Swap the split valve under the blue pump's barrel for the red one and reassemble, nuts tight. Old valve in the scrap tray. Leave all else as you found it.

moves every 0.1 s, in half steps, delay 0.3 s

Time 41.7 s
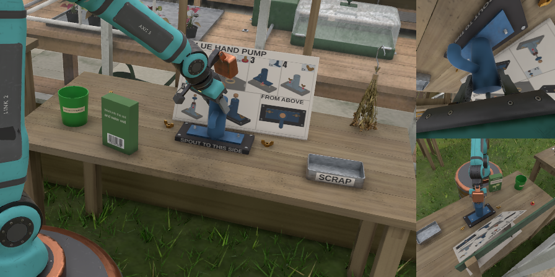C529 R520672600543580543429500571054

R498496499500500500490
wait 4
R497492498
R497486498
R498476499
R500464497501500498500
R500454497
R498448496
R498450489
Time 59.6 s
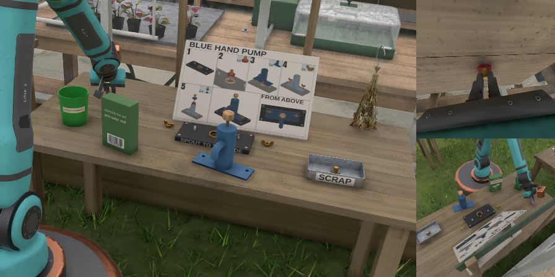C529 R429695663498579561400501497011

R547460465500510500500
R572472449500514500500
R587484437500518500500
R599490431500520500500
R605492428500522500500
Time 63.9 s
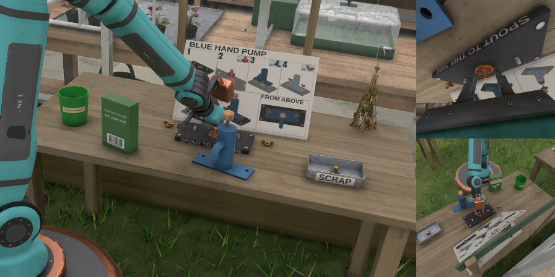C529 R519692600535580549419500558061

R498494499
R498480499
R495462496
R488446486
R478438472500502500500
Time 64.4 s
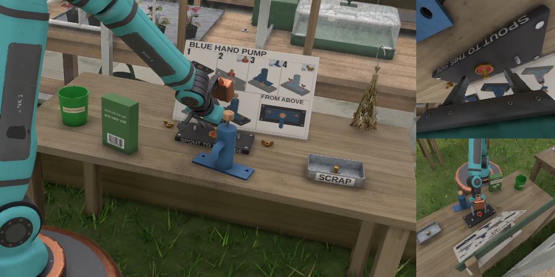C529 R519691600535580549419500558080

R462442450500504500500
R449452431500506500500
R440460417500508500500
R440460409500512500500
R445460403500514500500
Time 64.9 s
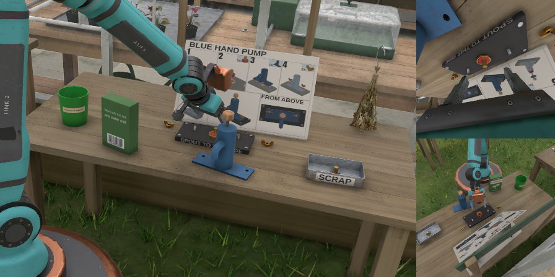C529 R513679592536580548420500560080

R454464400500518500500
R475470405500522500500
R503478411500528500500
R530484415500532500500
R547488418500534500500
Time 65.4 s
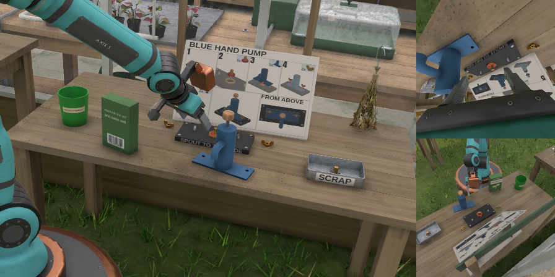C529 R502671571542579544428500569080

R547490435500528500500
R540492455498522499500
R524496478
hold
R502498497
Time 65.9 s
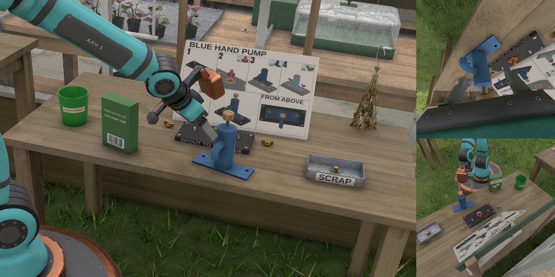C529 R510668555551579534445499583080

R500496497500500500500
hold
hold
hold
R514510508
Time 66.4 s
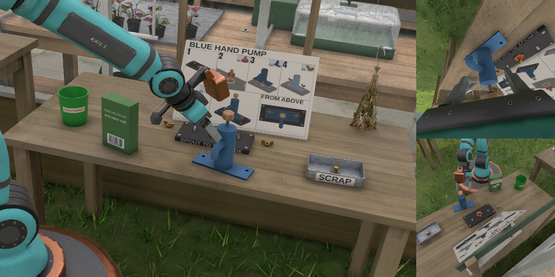C529 R511668554552579533447500585080

R530522517
R550534529
R560538536
R554530534
R541518525
R521506512
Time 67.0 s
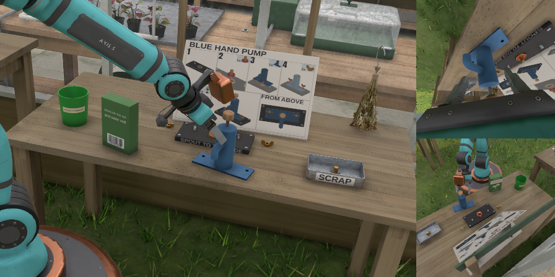C529 R518673557551579532447500585080

hold
hold
R498496499
hold
R498496499500500500460
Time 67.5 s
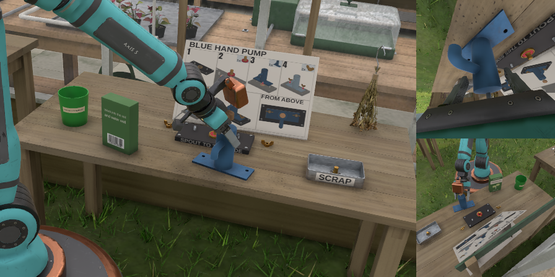C529 R525676562551579533447500585080

R498498499500500500460
R498498499500498500460
R498498499500498500460
R498498499500500500490
R498498499500500500490
R498498499500500500490
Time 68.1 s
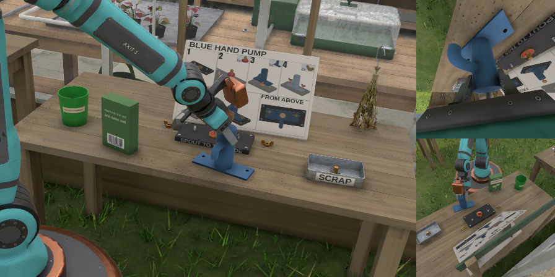C529 R525676562551579533446500584054

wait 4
R498480499
R498462503
R496438519500496500500
R492424539501492498500
R488432568501488498500
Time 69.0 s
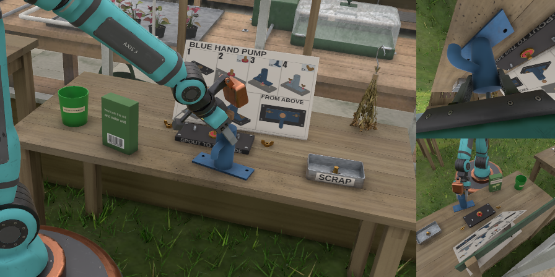C529 R525674562551580533446500584054

R485450593501484498500
R483470609501482498500
R484478614501480498500
R483480609501482498500
R484482597501484498500
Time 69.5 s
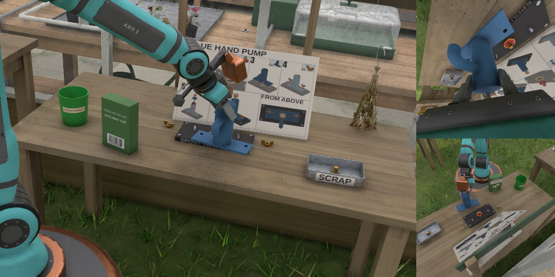C529 R523662579548580537438500579054

R486496574501488498500
R489514549502492501500
R494528525
R497530508500498500500
R498520499
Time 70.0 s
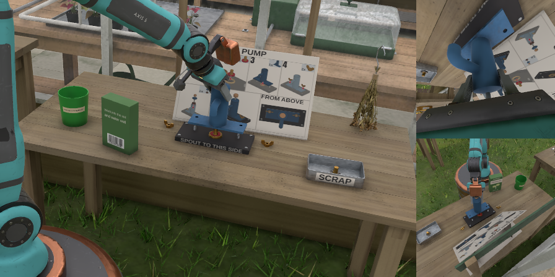C529 R520662599543579542430500571054

R497506498
hold
hold
hold
R498502499
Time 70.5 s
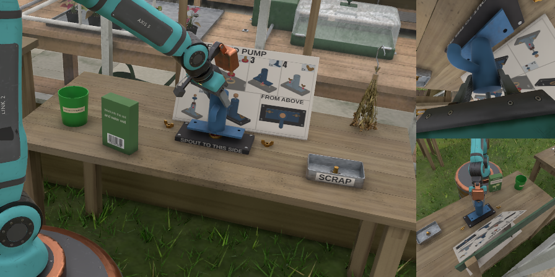C529 R520667600543580543429500571054

R498510499
R498516499
R498516496
R498514496
R497510498
R498504499
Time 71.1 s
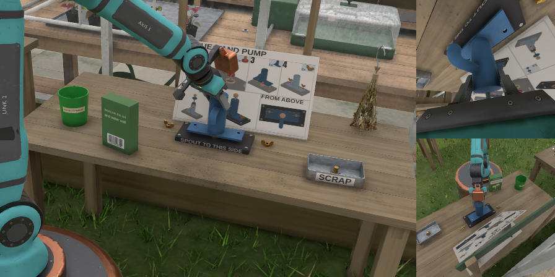C529 R520670600543580543429500571054

hold
hold
R498500499500500500526
hold
hold
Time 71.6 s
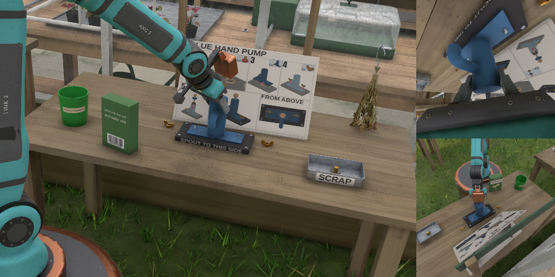C529 R520672600543579543429500571054

hold
R496496495
R486488485
R473474473
R464456464499500502500
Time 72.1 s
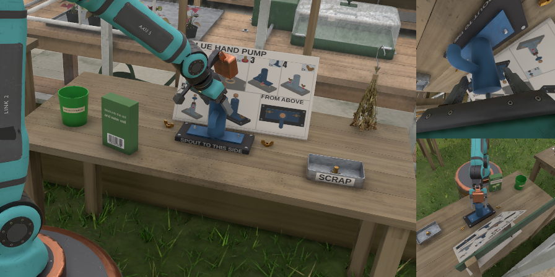C529 R520672600543579543429500571080

R467440466498502506500
R493432490496504512500
R523430516494508518500
R552434538492514529500
R568442539489520536500
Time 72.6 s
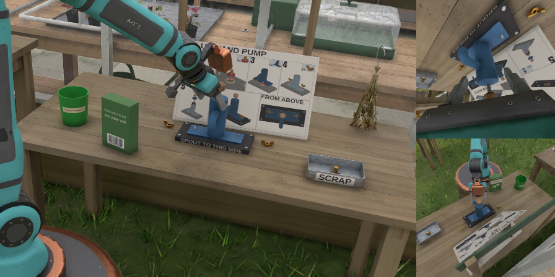C529 R514663594541581542430498571080

R572468523484526543500
R568500498481530546500
R563540474479536549500
R561568460479540549500
R569586463478540548500
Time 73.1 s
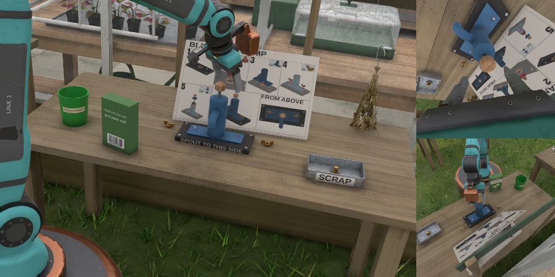C529 R528654601521594527445488583080

R576590474478536544500
R584588487479532539500
R585584495480528535500
R586578501479526532500
R581572504482524529500
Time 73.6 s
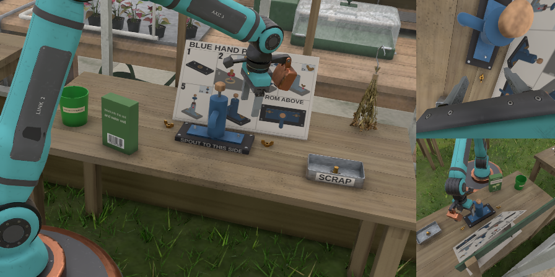C529 R545672594490599509477489597080

R564556507485518521500
R545538506491512513500
R523516502495506506500
hold
R500498500
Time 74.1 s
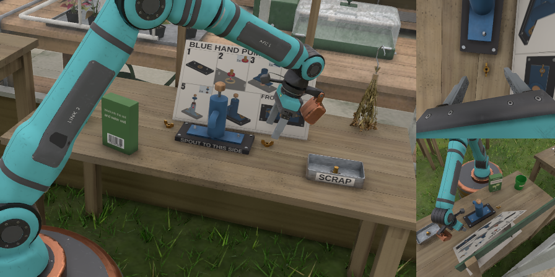C529 R562688595470595500495499600080

hold
hold
hold
hold
R486506499500500500460
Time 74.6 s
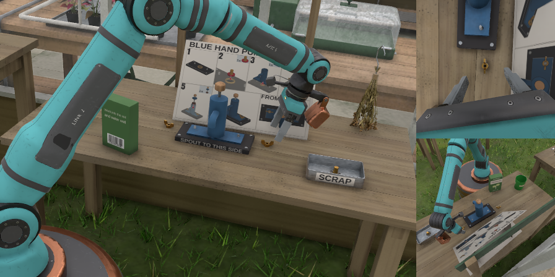C529 R563689595469595499496500600080

R474516498500500500460
R464530499500498500460
R467540498
R477538498
R490530497
R497514498
hold
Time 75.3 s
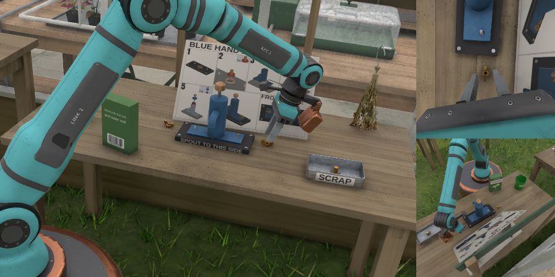C529 R558695596469595499495500600034

hold
hold
R498498499500500500466
hold
hold
hold
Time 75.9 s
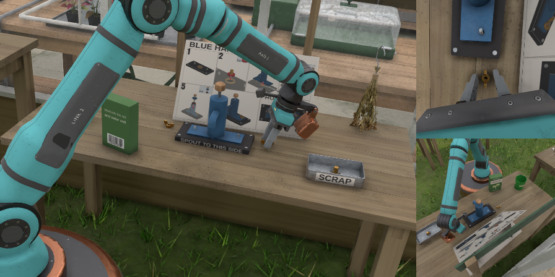C529 R557698595469595499496500600034

R498496499
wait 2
R497478500501502498500
R494460501501504498500
R483450500500514497500
R467454501500526497500
R449464505500542497500
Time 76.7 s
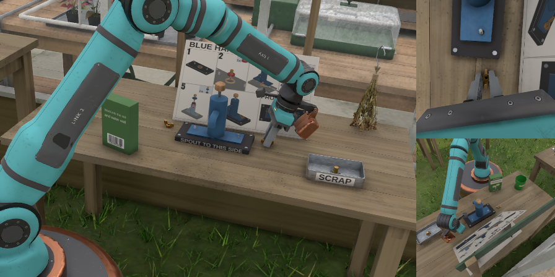C529 R557697596469595499496500600016

R437474509501552498500
R428480507500560500500
R428484507502560501500
R435486507502554501500
R448492507502542504500
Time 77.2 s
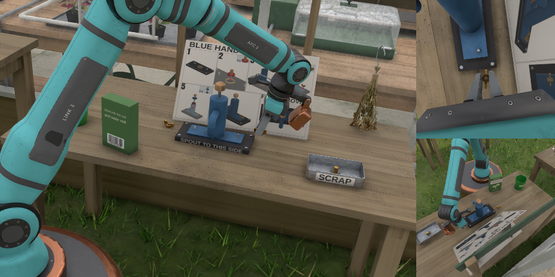C529 R547689597472596507524500597016

R466504503500528503500
R481516499500516503500
R491516499
hold
hold
